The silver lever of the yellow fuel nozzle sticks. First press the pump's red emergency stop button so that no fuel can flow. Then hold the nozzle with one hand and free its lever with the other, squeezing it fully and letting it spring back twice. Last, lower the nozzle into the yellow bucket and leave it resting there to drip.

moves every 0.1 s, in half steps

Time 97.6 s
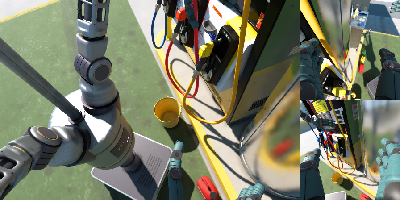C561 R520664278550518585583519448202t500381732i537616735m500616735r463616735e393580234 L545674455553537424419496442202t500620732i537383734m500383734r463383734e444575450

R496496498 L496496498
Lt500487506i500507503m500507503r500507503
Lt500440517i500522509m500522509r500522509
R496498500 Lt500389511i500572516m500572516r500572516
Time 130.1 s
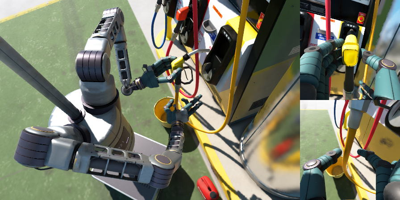C561 R495846433505538592599489500053t500457732i537665706m500538734r463661709e472724288 L497772455594484530527478406048t500541731i537470734m500465735r463472734e409707508

R508524546492504494500t500505500m500496500 L491492500493502492500
R510520543494502495500t500505500m500496500 L489492499491502491500
R508516533495502493500t500505500m500496500e501510547 L489492499492502489500
R509510522497504492500t500505500m500496500e506496547 L490494502493500492500
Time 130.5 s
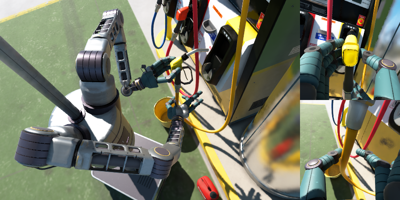C561 R498852442507542591599484499042t500463732i537664707m500533734r463661709e471728297 L495772456593480530525474407048t500541731i537470734m500465735r463471734e407709507

R506506510498504495500t500505500m500496500e504496533 L493494501493500492500
R506500501497504496500t500505500m500496500e502498514 L495492502493502492500
R504500496497502496500t500505500m500496500e500500504 L494494499
Rt500505500m500496500e500502504 L494494499494502495500
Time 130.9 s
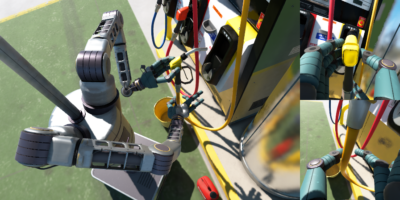C561 R499853443510543590598482498033t500468732i537664707m500529734r463661709e472727301 L494773456593478531524472407048t500541731i537470734m500465735r463471734e407711507

R499498497499502497500t500505500m500496500e499502506 L496494500494502495500
R499498497t500505500m500496500e500500509 L495494502494502495500
Rt500505500m500496501e500500509
R499498497501500498500t500505500m500496501
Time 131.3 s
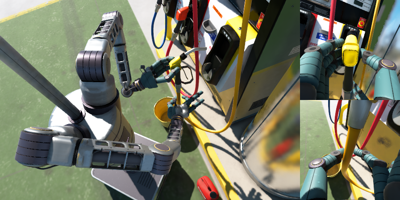C561 R499854443511543590598481497022t500473732i537664707m500524735r463661709e472727301 L493773457592477531524471407048t500541731i537470734m500465735r463471734e406712506

Rt500506500m500495500
R498496499t500506500m500494500
Rt500506500m500494500
Rt500506500m500495500
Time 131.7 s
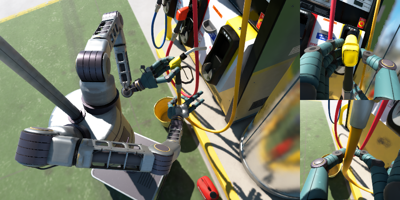C561 R499854443512542590598480497011t500478733i537664707m500517735r463661709e472727301 L494773457592477531524470407048t500541731i537470734m500465735r463470734e406712506

Rt500507499m500494499
Rt500507499m500494500
Rt500507499m500495500
Rt500501499m500495500
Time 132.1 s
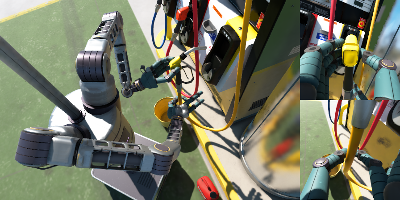C561 R499854443512542590598480497000t500483733i537664707m500511735r463661709e472727301 L494773457592477531524470408048t500541731i537470734m500465735r463470734e406713506

Rm500494500
hold
Rt500509497i500498502m500492496r500501499
Rt500518494i500494505m500482490r500497502
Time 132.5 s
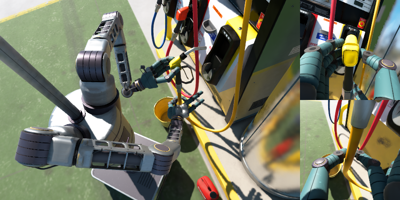C561 R499854443512542590598480497000t500481732i537664707m500506735r463661710e472727301 L494773457592477531524470408048t500541731i537470734m500465735r463470734e406713506

Rt500526489i500489509m500471483r500492506
Rt500525489i500489509m500469482r500490508
Ri500490508r500493505
Rt500524489i500490507r500496503
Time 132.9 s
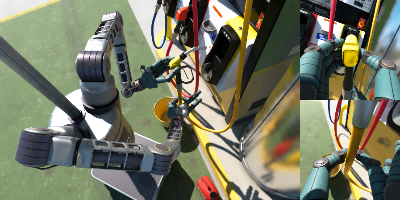C561 R499854443512542590598480497000t500484732i537652717m500506734r463646722e472727301 L494773457592477531524470408048t500541731i537470734m500465735r463470734e406713506

Ri500489507r500498501
Ri500490507r500499500
Ri500489507
Rr500495503
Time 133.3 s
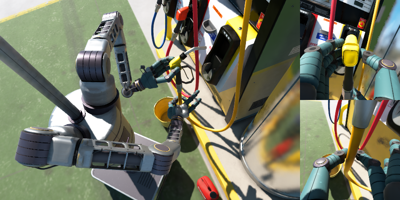C561 R499854443512542590598480497000t500485732i537639726m500506734r463642724e472727301 L494773457592477531524470408048t500541731i537470734m500465735r463471734e406713506

Ri500497501r500492504
Ri500499500
Ri500498501r500494503
Ri500495502r500493503
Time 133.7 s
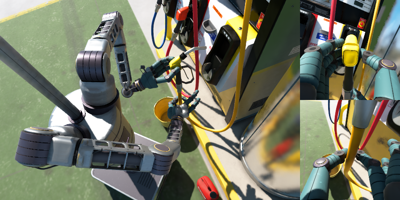C561 R499854443512542590598480497000t500485732i537634728m500506734r463633728e471727301 L494773457592477531524470408048t500541731i537470734m500465735r463471734e406713506

Ri500495502r500493503
Ri500496502
Ri500495502r500496502
L496494500
R496498500498502495500e504494515 L484498510493504496500
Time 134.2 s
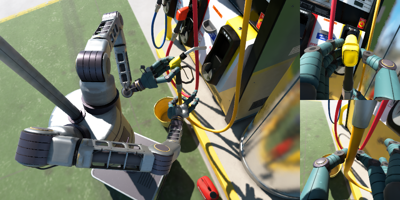C561 R499854443512542590598480496000t500485732i537625732m500506734r463625732e471727301 L493773457592476531524470408048t500541731i537470734m500465735r463471734e406713506

R490502502497504492500i500498500e504492520 L468504520490506493500
R477504497494502490500i500499500r500499500e501498507 L450510533485504490500
R469504491494500490500e499502493 L441512542479500492500
R462500477490496493500e505488485 L441512542473496496500
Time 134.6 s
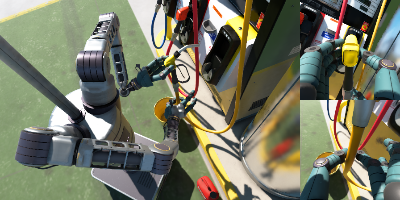C561 R495856442516545588596473496000t500485732i537624732m500506734r463624732e472727301 L484777464591475534521459411048t500541731i537470734m500465735r463470734e400713506

R457498465488490496500 L444512541469492500500
R457496461488486501500m500468482 L447514543465488503500t500478493i500511497r500514496
R456502463488482505500 L447522548466486505500
R457504465487482509500 L448526550468486506500
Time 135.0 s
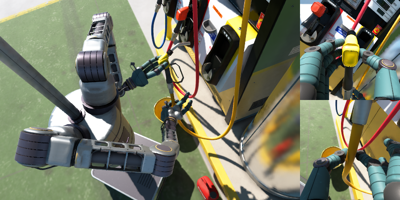C561 R486856436508552585596474507000t500485732i537624732m500506734r463624732e475720298 L473784474588487547531441426048t500541731i537471734m500465735r463470735e391711505

R461502467487482509500 L450526551467488508500
R463494466488484510500 L453524550467488508500
R465490463488484512500 L454520548470488507500
R469480463486486511500 L455518545470488507500
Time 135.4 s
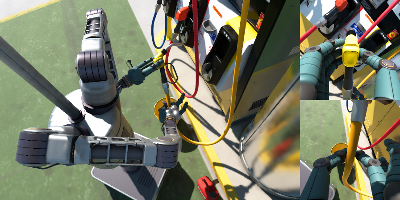C561 R477854431495560580597483519000t500485732i537624732m500506734r463624732e479708303 L464792483583505556542428444048t500541731i537471734m500465735r463470735e384704506

R473472460486486511500 L458514544469488509500
R476460459488488512500 L462506541469490509500e506430514
R479452456486490511500e512444535 L464500536470492507500e530428520
R481454457489492508500e507410544 L470496530475494505500e533434514
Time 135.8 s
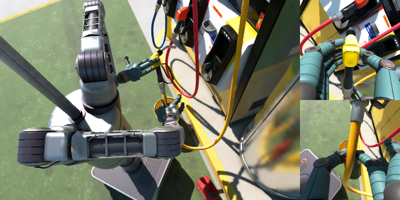C561 R472847426486566574596491526000t500485732i537624732m500507734r463624732e483692308 L458797488578523558550421464048t500541731i537471734m500465734r463470735e385691509

R487460462493494505500e503420553 L475490523482496505500e530444511
R492478471494496504500 L481492520491496500500e521470506
Le510490503
L496488513504500497500
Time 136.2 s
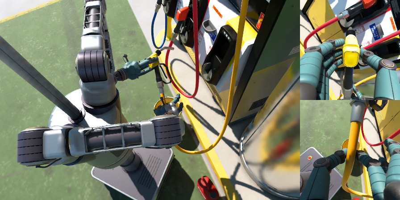C561 R470842424483569570596495529000t500485731i537624732m500507734r463624732e484680315 L455797490576531557553420473048t500541731i537472734m500465734r463470735e389684511

hold
hold
R503500479
hold
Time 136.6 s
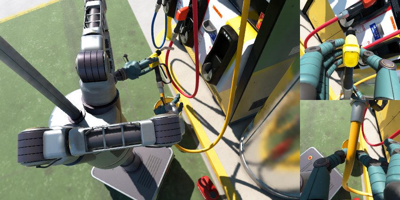C561 R469842424482569570596495529000t500485731i537624732m500507734r463624732e483680317 L455797490576531557554420473048t500541731i537472734m500465734r463470735e389684511

L494490513
hold
hold
hold
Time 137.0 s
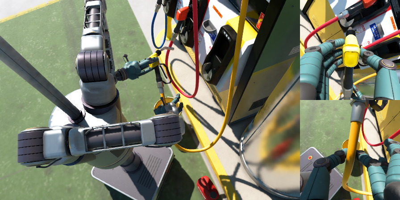C561 R469842424482569570596495529000t500485731i537624732m500507734r463624732e483680317 L455797490576531557554420473048t500541731i537472734m500465734r463470735e389684511

hold
hold
hold
hold
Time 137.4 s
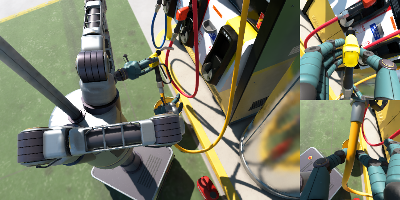C561 R469842423482569570596495529000t500485731i537624732m500507734r463624732e483680317 L455797490576531557554420473048t500541731i537472734m500465734r463470735e389684511

hold
hold
L494490513
R503504479 L494494513
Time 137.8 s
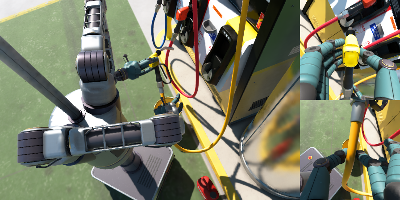C561 R469842423482569570596495529000t500485731i537624732m500507734r463624732e483680317 L455797490576531557554420473048t500541731i537472734m500465734r463470735e389684511

R503510479e500518487 L494500513e496512498
R503520479e502526487 L494510513e496520498
R503528479e500534491 L494518513e498528499
R503534481e501538494 L494522513e498534499
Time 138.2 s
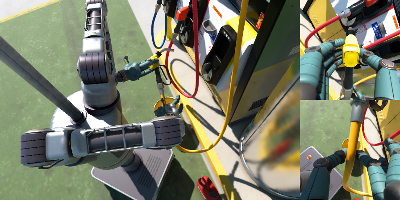C561 R470847423482569570595495529000t500485731i537624732m500507734r463624732e483684316 L455802490576531557554420473048t500541731i537471734m500465734r463470735e389688511

R503540481e501546494 L496530513e498542499
R503548479e500554491 L494538513e498550499
R503554479e500558491 L494544513e498554499
R503560481e500564496 L494550513e496560498
